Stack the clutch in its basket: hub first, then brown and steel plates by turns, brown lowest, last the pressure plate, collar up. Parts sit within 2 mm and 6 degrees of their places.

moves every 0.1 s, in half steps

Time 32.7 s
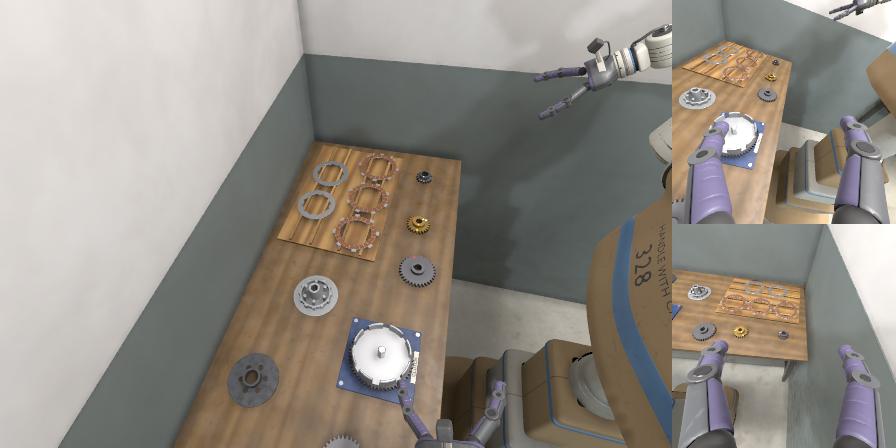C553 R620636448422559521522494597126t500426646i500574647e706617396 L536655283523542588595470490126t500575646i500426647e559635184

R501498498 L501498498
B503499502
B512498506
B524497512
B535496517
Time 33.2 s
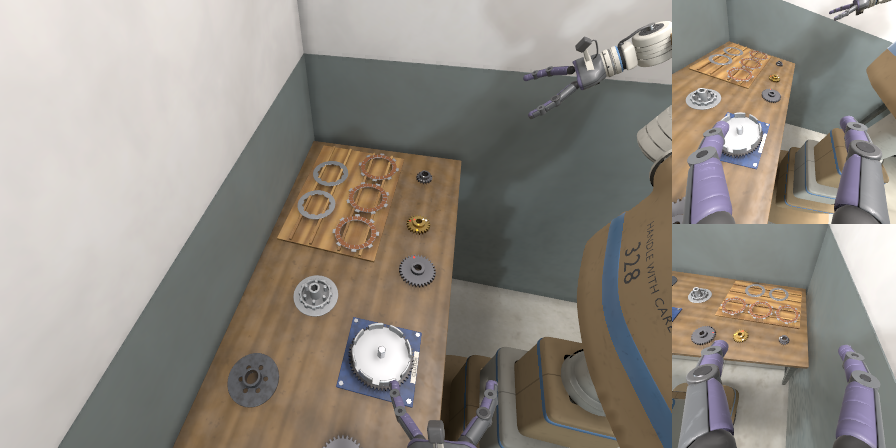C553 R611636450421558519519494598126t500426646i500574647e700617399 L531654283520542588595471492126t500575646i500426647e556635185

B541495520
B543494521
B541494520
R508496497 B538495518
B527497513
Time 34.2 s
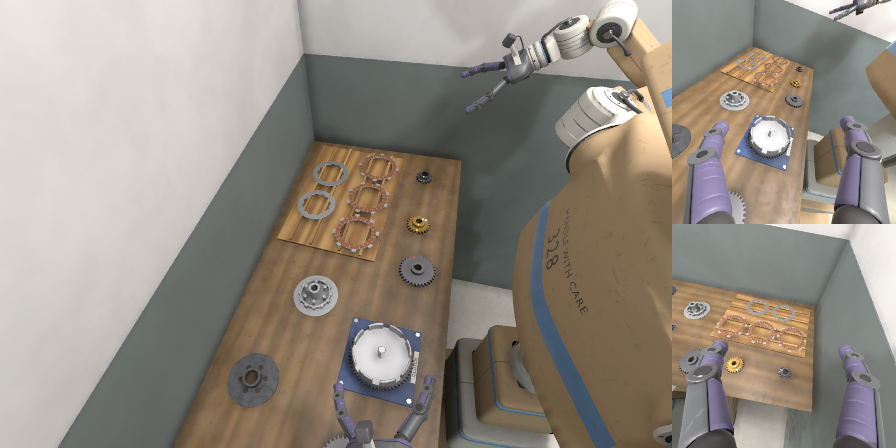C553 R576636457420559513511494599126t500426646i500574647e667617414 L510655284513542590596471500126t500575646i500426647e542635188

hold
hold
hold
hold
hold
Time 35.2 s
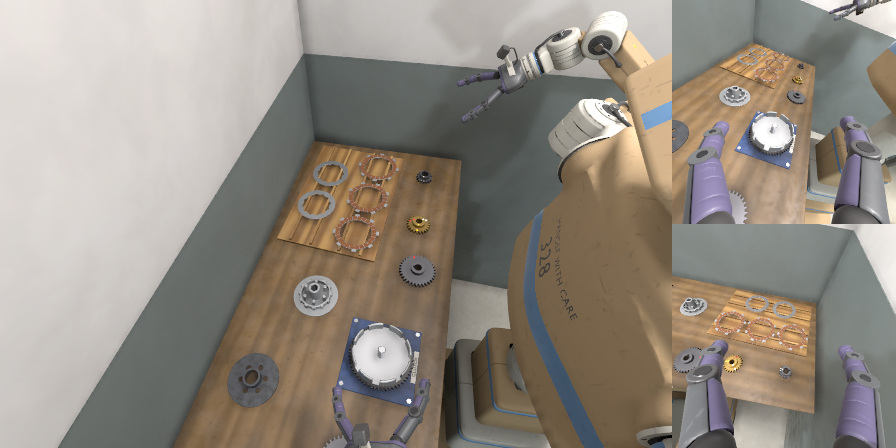C553 R575642457420559513511494599126t500426646i500574647e667623414 L509661284513542590595470500126t500575646i500426647e542642189

R503552500e498552499 L503554500e502552501
R503548500e497550500 L501548498e502550501
R503544497e497548500 L501542498e500548503
R503536497e497542500 L501536498e499542502
R501536498e497542503 L503536497e500540500
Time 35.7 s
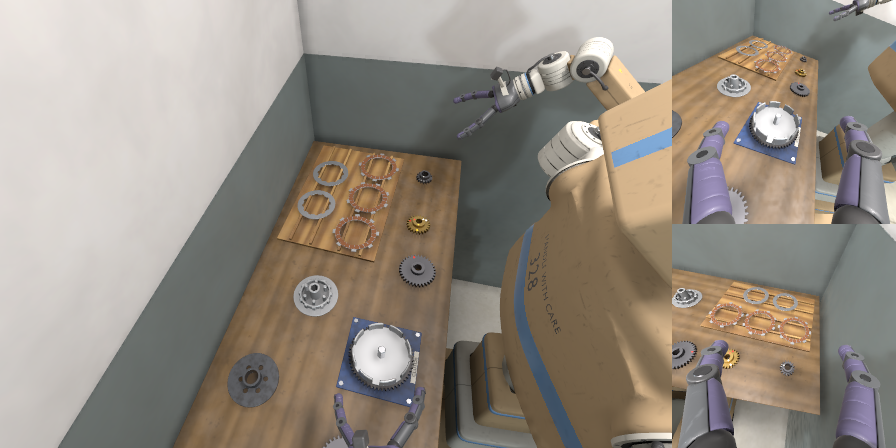C553 R575656457420559513511494599126t500426646i500574647e666636413 L509675284513542590596470499126t500575646i500426647e542655189

R501536498e497540503 L503536497e498542499
R501538498e497544503 L503540500e497544500
R503540500e496548502 L503542500e499546502
R503540500e496546502 L501540498e499544502
R501540498e497546500 L501540498e499544502
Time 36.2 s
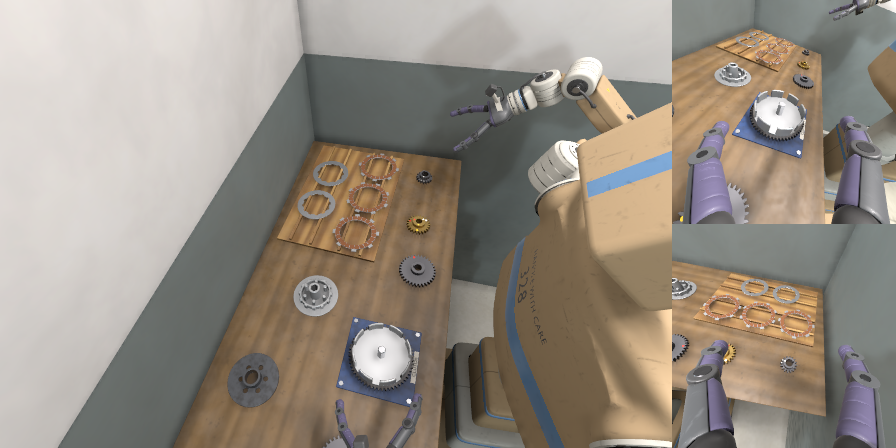C553 R575668457420559513511494599126t500426646i500574647e665649414 L509687284514542590595470499126t500575646i500426647e542667189

R503536497e496544502 L501536498e499542502
R503534497e496542502 L501534498e497542500
R501524498e496534505 L501524498e496538499
Re499520504 Le497524500
R503500500
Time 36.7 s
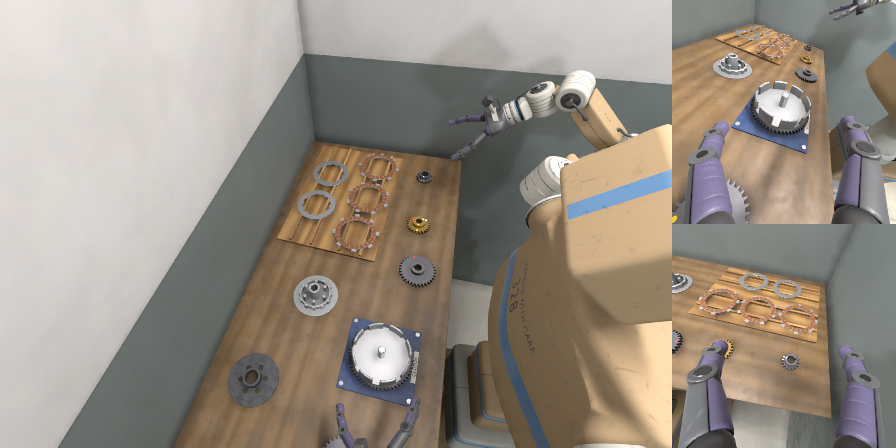C553 R575674457420559513511494599126t500426646i500574647e665658414 L509693284513542590596470500126t500575646i500426647e542677189

hold
hold
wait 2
Rt500497499i500503499
Rt500489494i500511495
Rt500480487i500521488
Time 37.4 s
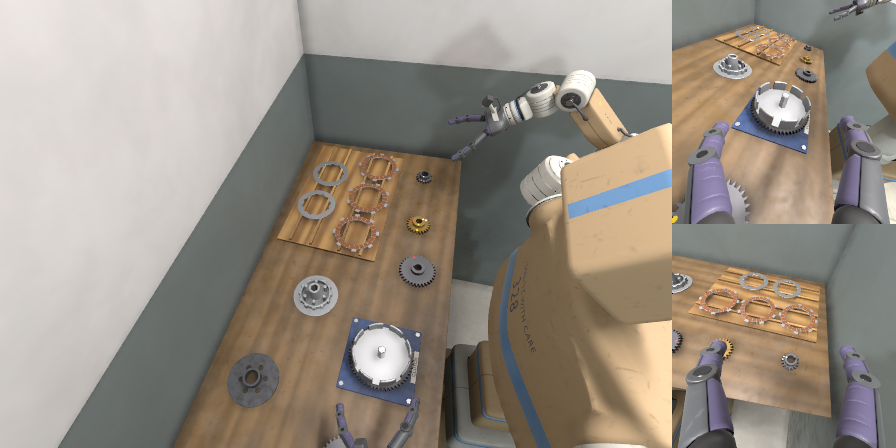C553 R575674457420559513511494599126t500422645i500577646e665658414 L509693284513542590595470500126t500575646i500426647e541676190

Rt500477483i500524484
Rt500483486i500519486
hold
hold
hold
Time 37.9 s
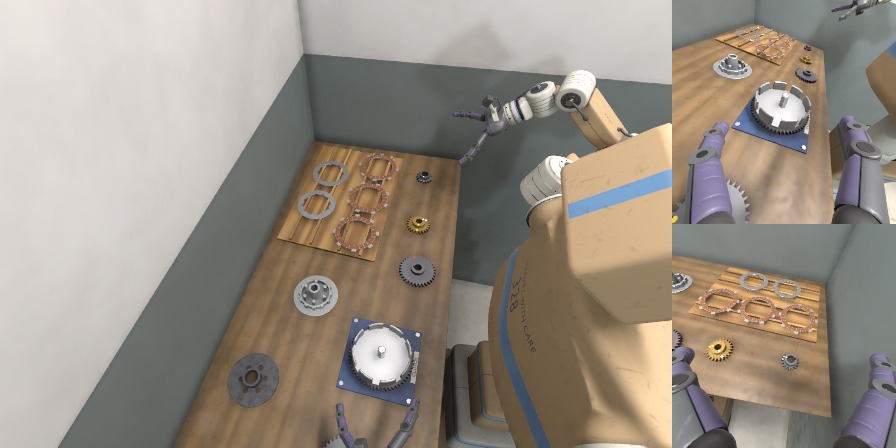C553 R575674457420559513511494599126t500399627i500601630e665658414 L509693284513542590595470500126t500575646i500426647e541676190

R494498495508492499500t500502501i500497502 L499486502502504510500t500498500i500503500
R485498490518482497500t500512510i500487509 L492474506503510521500t500488500i500512500
R478500486527474497500 L486472509505516531500t500488500i500512500
R472500484532468496500t500513510i500488507 L481474513506520539500t500489500i500511500e473472506
R467500480536462495500t500514509i500492505 L478478513506522545500t500493500i500511500e471468506
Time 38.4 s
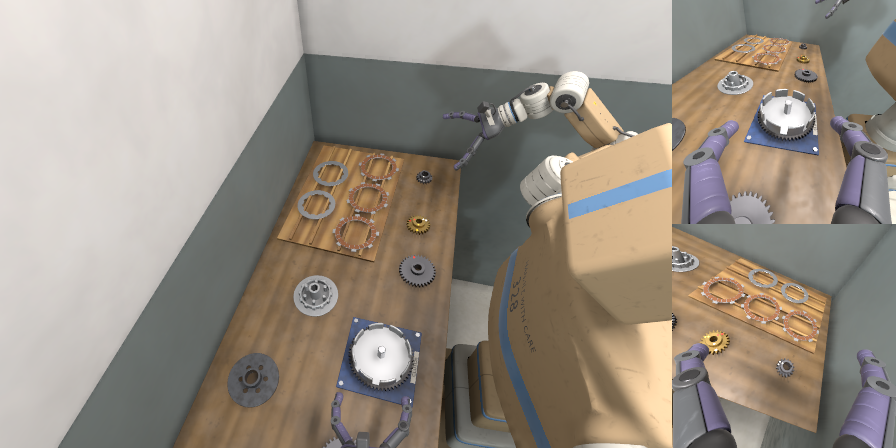C553 R571675454420559509494476597126t500410637i500589637e663658416 L506688286514542590599491489107t500562646i500439647e537673191

R464500477539460494500t500513508i500485509 L477482514505524549500t500494500i500511500
R464500477541460496500t500511507i500488508 L477486514505524549500t500495500i500511500
R464500477542458497500t500508504i500487506 L477486514505526549500t500494500i500511500
R466502475541458499500t500507502i500487503 L477488514502526549500t500493500i500511500e471468515
R464500474541458499500t500507501i500487501 L478490516502528552500t500492500i500511500e471464515
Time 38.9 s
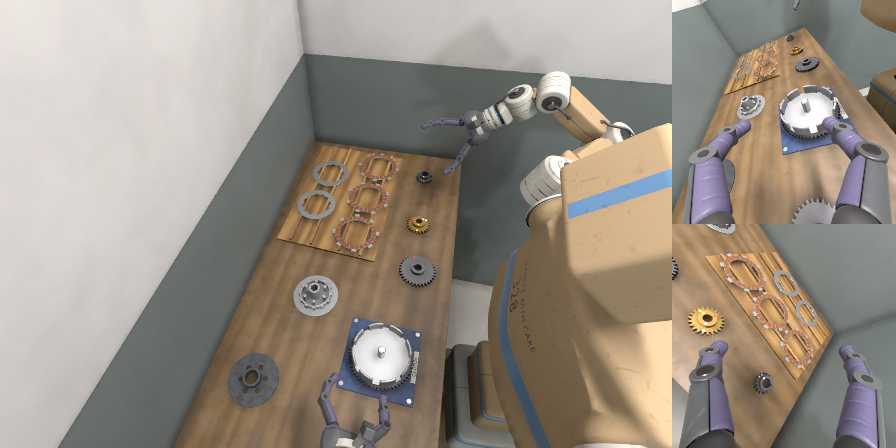C553 R562676449420560502462447576126t500426646i500574646e659656423 L500685290515544588590531469085t500554646i500453647e529666195

R466500475541460499500t500505500i500488500 L478492513502526549500t500492500i500510500
R466500475541460499500t500505500i500489500e476496527 L478494513502526549500t500492500i500505500
R464500474540460500500t500509500i500489500e471500530 L480494514501528548500t500492500i500504500
R464500471540458500500t500509500i500489500e471494530 L480494514499530550500t500492500
R464502471541458501500t500509500i500489500 L478494513499530550500t500500499i500506499
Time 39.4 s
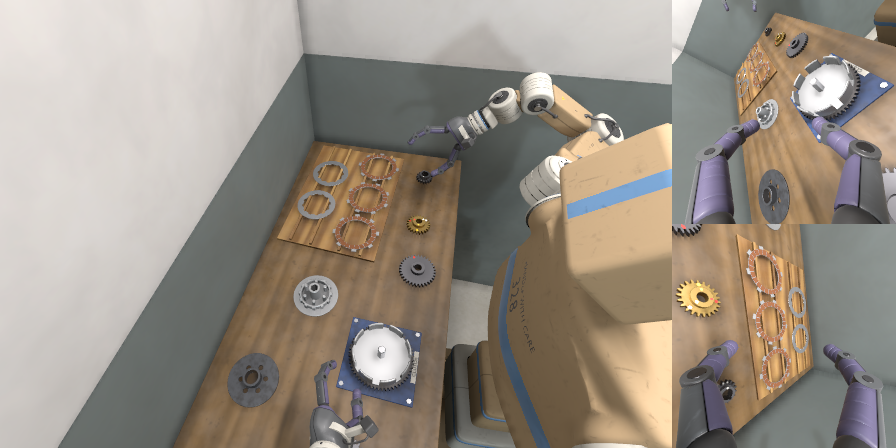C553 R551677441422562494439426528098t500439647i500554647e653655430 L493684294516551584552568449060t500540646i500464647e523659201

R464502471541458501500t500508500i500489500 L480496511499530550500t500491498i500519496
R465500473541458501500t500507500i500489500 L480498511499532550500t500495499i500507499e482464521
R465500473540460503500t500508500i500489500 L480498511498532548500t500497501i500495501e482458521
R465502470540458503500t500508500i500488500 L480498511498532548500t500501501i500489502e484460521
R467502471540460503500t500509500i500489500 L480498511498532546500
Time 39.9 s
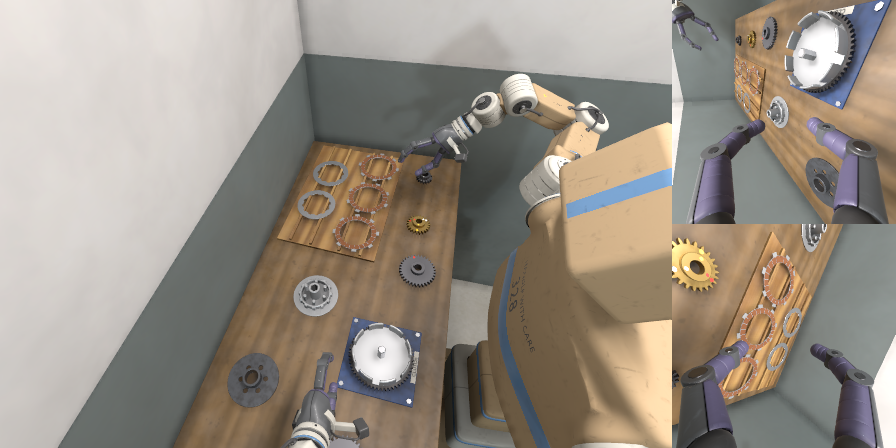C553 R541678434424564488440424475070t500451647i500538647e645651437 L487684298515559579502580440051t500536646i500468647e517650207

R465500470540458503500t500509500i500495500 L480500511496532547500
R465500470540458503500t500509500i500496500 L479500509496532547500
R467502468540458506500t500510500 L479500509495534546500
R467502468540458506500t500500499i500497499 L479500509495534546500
R467502468539458504500t500507499i500487497 L479500509495534546500
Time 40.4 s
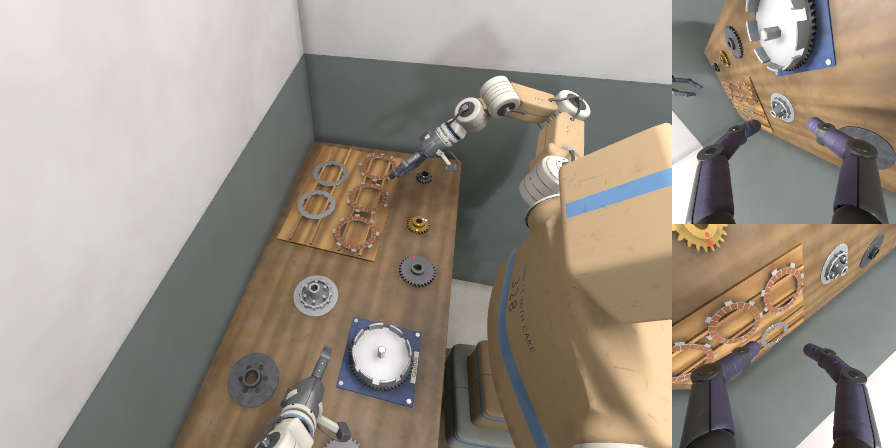C553 R531679426427567483462440430050t500464646i500531647e634646444 L481685301512568572452568444055t500536646i500465647e514642214

R467500468539458504500i500499500 L481500507493536544500
R468502467539458507500t500505500 L481500507492536543500
R469502468539458507500t500503500i500506501 L481500507492534543500
R469502468537456506500 L479500506490536545500
R468502467537456506500 L478502504489538543500
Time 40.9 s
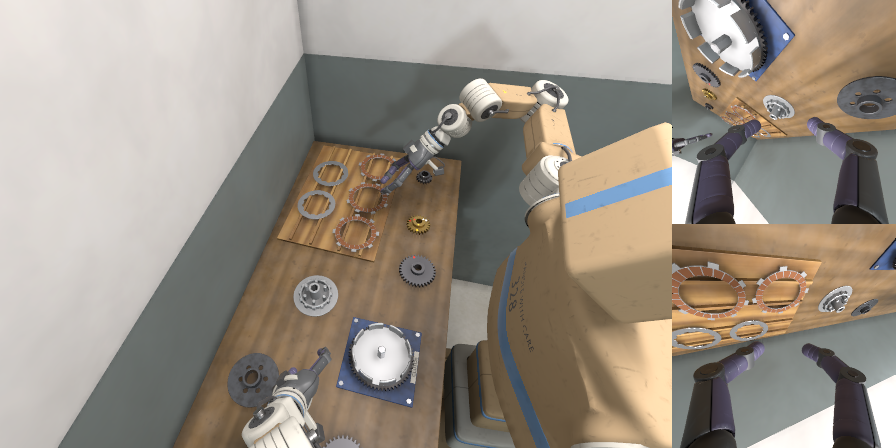C553 R522681419431570479497469405044t500469646i500529647e621642449 L474686303506577564415537463055t500536646i500465647e512635221

R466502466539458507500 L479502506487538542500
R468502467539458507500 L479502506487536542500
R469502465537456509500 L478500504486538541500
R471502467537456509500 L479500503484538539500
R471504467537456509500 L478500504484538539500
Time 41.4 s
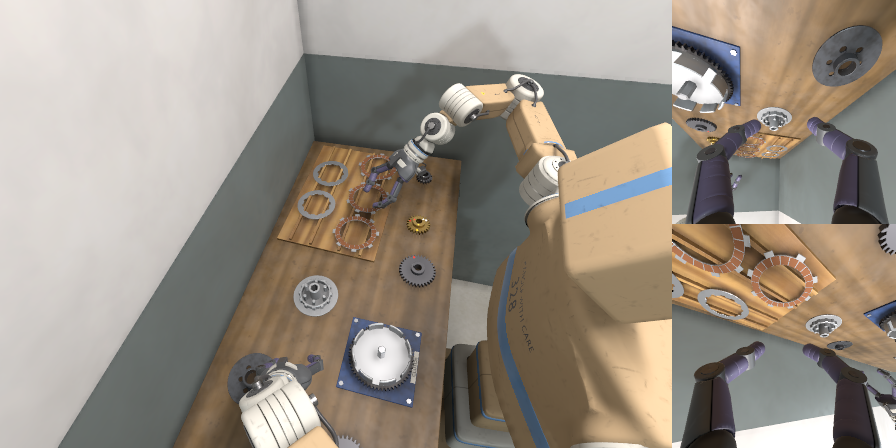C553 R513682410435573477537504407044t500469646i500530646e606639451 L468687304496585553400499495055t500536646i500465647e511627230

R471502467536458507500 L479500503486538538500
R470502464536456507500e442486497 L477500502483540538500
R472502465536456507500e444480494 L477500502481538537500
R472502465536456510500e443484490 L477500502480538538500
R472504465536456510500 L475498502479540537500
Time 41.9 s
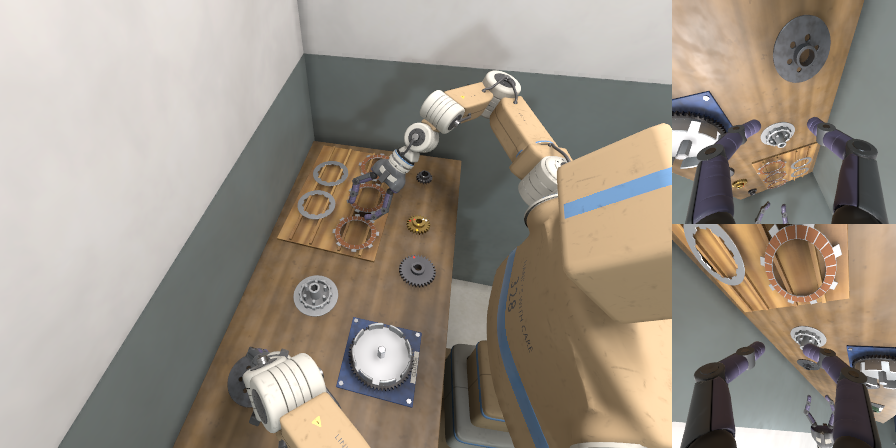C553 R505684401439576477568535436044t500469646i500530646e591635449 L461688305484589543411468532055t500536646i500465647e512622237

R472506465536454510500 L475498502477540536500
R472506465537454509500 L475500502477538536500
R473502464535456509500 L476500500475538534500
R473502464535456509500 L477498499474538533500
R475504465535454509500 L479498500472536532500
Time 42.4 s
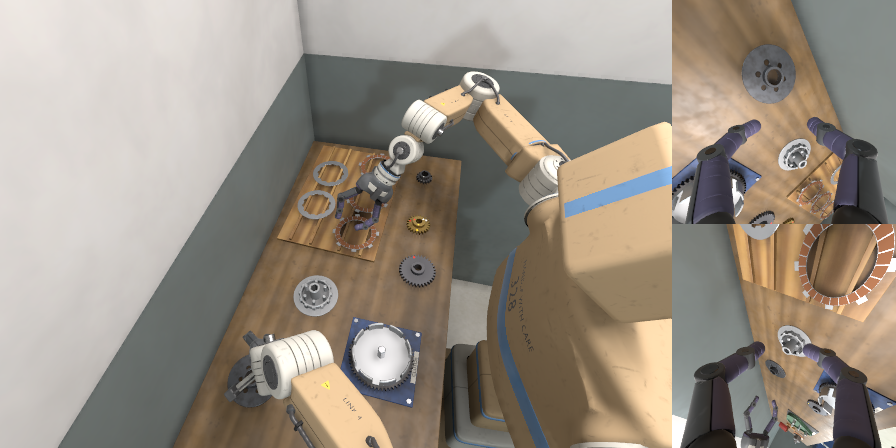C553 R497686393443579477582555483044t500469646i500530646e577632445 L453689306469590531442457569055t500536646i500465647e513618245

R473504464536454510500 L476498500471538533500
R475504465533454510500 L474500499470536532500
R475504465533454510500e455486472 L474500499470536532500
R475504465535454509500 L476502500468536531500
R475502465535454509500 L476506500467534529500
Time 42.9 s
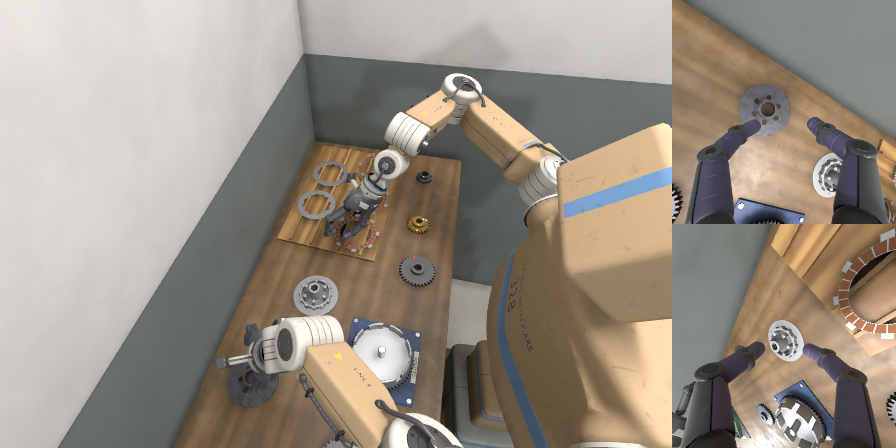C553 R490688384446581479573558536044t500469646i500530646e564629438 L445689306453586519481469593055t500536646i500465647e515616253

R478504465533454510500 L474508499465532528500
R478506465533454510500 L474512499464532530500e501522533
R478506465533454510500 L480518499468528525500e496530526
R475506462533452510500 L486528498473522519500e494538519
R476506463533454510500 L493540496484512512500e489548509
